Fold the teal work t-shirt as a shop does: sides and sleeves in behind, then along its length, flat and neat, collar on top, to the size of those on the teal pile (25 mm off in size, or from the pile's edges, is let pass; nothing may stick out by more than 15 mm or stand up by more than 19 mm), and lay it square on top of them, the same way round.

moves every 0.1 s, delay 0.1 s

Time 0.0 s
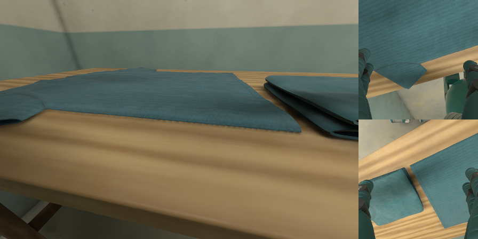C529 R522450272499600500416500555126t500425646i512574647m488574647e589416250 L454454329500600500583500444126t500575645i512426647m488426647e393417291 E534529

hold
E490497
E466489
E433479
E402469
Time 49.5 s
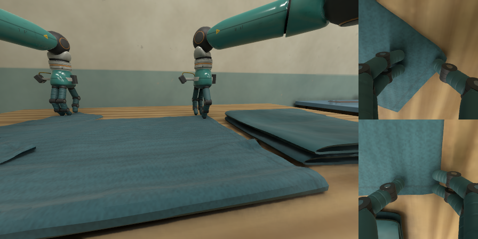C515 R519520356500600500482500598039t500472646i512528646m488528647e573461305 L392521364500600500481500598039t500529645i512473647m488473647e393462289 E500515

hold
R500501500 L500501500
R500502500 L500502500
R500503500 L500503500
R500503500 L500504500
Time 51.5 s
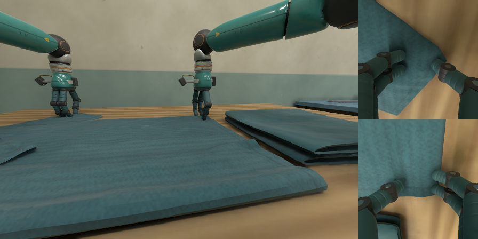C515 R519522356500600500482500598035t500473645i512526646m488525646e573463305 L392523364500600500481500598034t500526645i512474647m488475646e392463290 E500515

Rt500504500m500496500 Lt500495500i500506500m500505500
Rt500504500i500495500m500496500 Lt500495500m500505500
Rt500504500i500495500m500496500 Lt500495500i500505500m500505500
Rt500504500m500496500 Lt500495500i500505500m500505500
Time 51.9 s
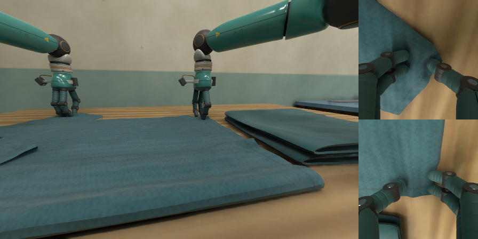C515 R519522356500600500482500598028t500477645i512521646m488521646e573463305 L392523364500600500481500598024t500520645i512479647m488479646e392463289 E500515

Rt500504500i500496500m500496500 Lt500495500i500505500
Rt500504500i500496500m500496500 Lt500495500i500505500m500504500
Rt500504500i500496500m500496500 Lt500495500i500505500m500504500
Rt500504500i500496500m500496500 L499503501t500495500i500505500m500504500
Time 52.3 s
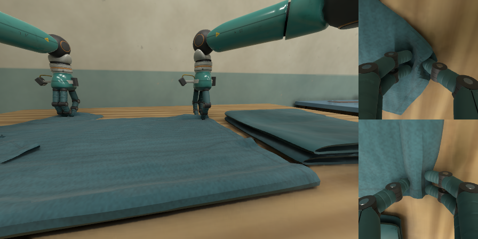C515 R519522356500600500482500598020t500480645i512517646m488517646e573463305 L392523364500600500481500598015t500515645i512483647m488483646e392463289 E500515

Rt500504500i500496500m500496500 L499504501t500495500i500505500m500504500
Rt500504500i500495500m500496500 Lt500495500i500505500m500504501
Rt500504500m500496500 Lt500495500i500505500m500504501
Rt500504500i500495500m500496500 Lt500495500i500505500m500504500
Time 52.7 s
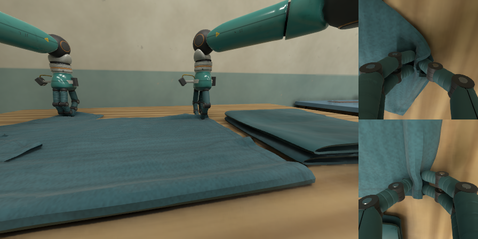C515 R519522356500600500482500598011t500484645i512512646m488512646e573462305 L392523364500600500481500598004t500509646i512488647m488487646e392463289 E500515

Rt500504500i500495500m500496500 Lt500495500i500505500m500505500
Rt500499500i500495500m500496500 Lt500494500i500506500m500505500
Rt500499500i500494500m500495500 Lt500498499i500501499m500505500
Ri500494500m500495500 L499504501i500501499m500506500
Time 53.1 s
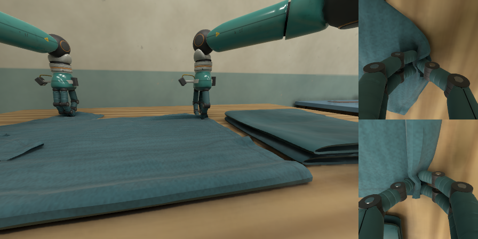C515 R519522356500600500482500598006t500486645i512508647m488509647e573462305 L392522364500600500481500598000t500506647i512491648m488490647e392463289 E500515

Ri500494500m500495500 Lt500496498i500503499m500502499
R501503500i500495499m500494499 Lt500491497i500507498m500505498
Ri500498499m500499499 Lt500486494i500511496m500508496
R501504500t500506498i500495497m500496498 Lt500484492i500513495m500511495
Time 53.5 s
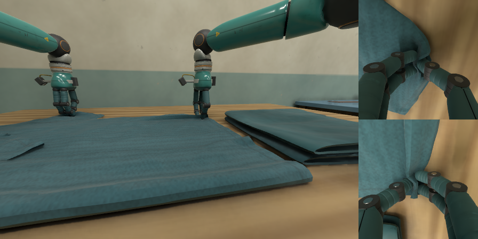C515 R519522356499600500482500598003t500484646i512503647m488505647e573462305 L392522364500600500481500598000t500506646i512491647m488491647e392463289 E500515

Rt500511496i500491496m500492496
Rt500514495i500489495m500490496
Rm500491496
hold
R500504500t500512495
hold
L500505500
hold
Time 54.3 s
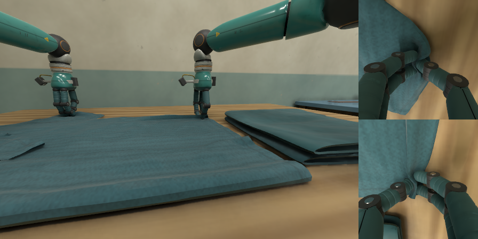C515 R519522356500600500482500598000t500486645i512502646m488503646e573462305 L392522364500600500481500598000t500505646i512491647m488492647e392463289 E500515

L500504501
hold
hold
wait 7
R500501500 L500501500
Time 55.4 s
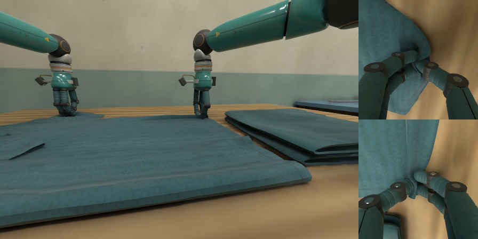C515 R519522356500600500482500598000t500486645i512502646m488503646e573462305 L392522364500600500481500598000t500505646i512491647m488492647e393463290 E500515

R501498500500500499500 L500497500
R501495500 L499493500
R501492499 L499489499
R500490498 L500488499
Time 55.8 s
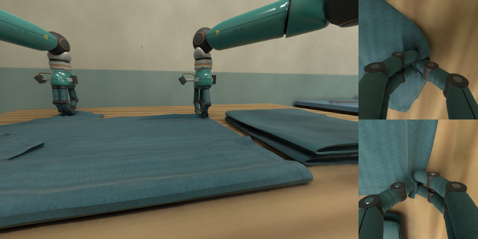C515 R519521356501600500482500598000t500486645i512502646m488503646e573462304 L392520363500600500481500598000t500505646i512492647m488492647e392462289 E500515

R500491499 L500488499
R500492500 L500490499
R501494500 L500493499
L500496500
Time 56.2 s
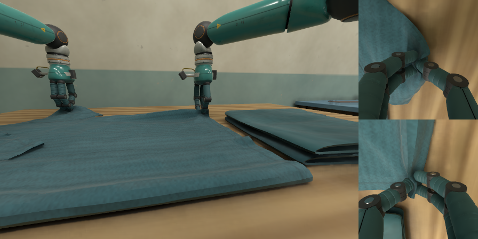C515 R519517355500600500482500598000t500486645i512502646m488503646e574460304 L392516363500600500481500598000t500505646i512492647m488492647e392460289 E500515

R500499500
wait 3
L500500500
hold
L500499499
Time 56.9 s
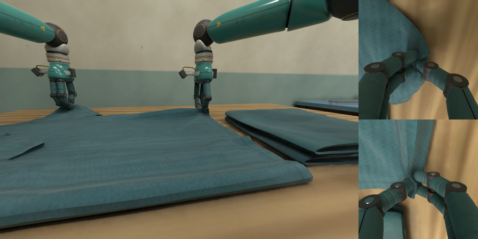C515 R519516355500600500482500598000t500486645i512502646m488503646e574459304 L392515363500600500481500598000t500505646i512492647m488492647e392459289 E500515

R500499499 L500493497
R500498499 L501486495
R500497499500500501500 L502483493
R501497500 L502483492
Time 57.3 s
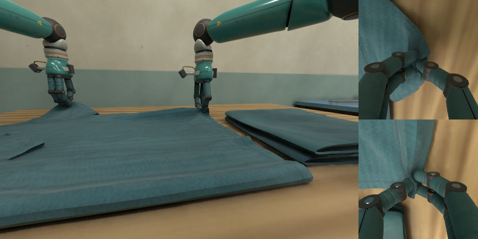C515 R519516355500600500481500598000t500486645i512502646m488503646e574459304 L392511361500600500482500598000t500505646i512492647m488492647e391458287 E500515

R501498500 L502483490
R500498499 L502482489
R500497499 L502482488
R500497499 L502483487499500499500
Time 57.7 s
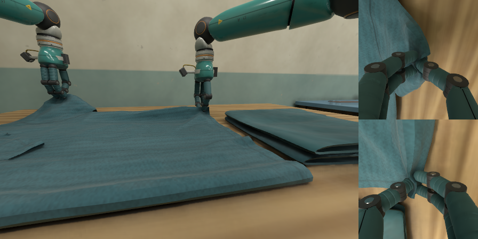C515 R519515355500600500481500598000t500486645i512502646m488503646e574459304 L393503357500600500482500598000t500505646i512492647m488492647e387454284 E500515

R500497499 L503484485
R500498499 L503485484
R500498498 L503486484
R500498498 L504487483
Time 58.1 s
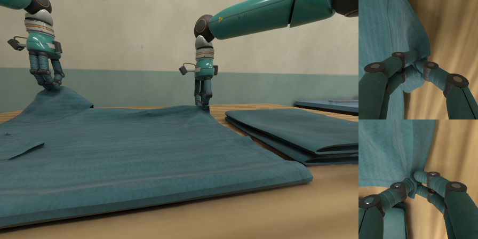C515 R519514354500600500482500598000t500486645i512502646m488503646e575458304 L394496350500600500482500598000t500505646i512492647m488492647e383451279 E500515

R500498499 L504488483
R500498499 L503489483
L503491483
R501499499 L503492483
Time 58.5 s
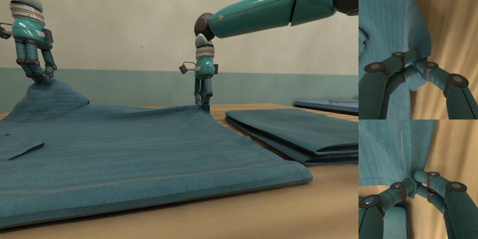C515 R519513354500600500482500598000t500486645i512502646m488503646e575458304 L396491343500600500482500598000t500505646i512492647m488492647e379448273 E500515

R501499498 L503494484
L503495486
L502497492
hold
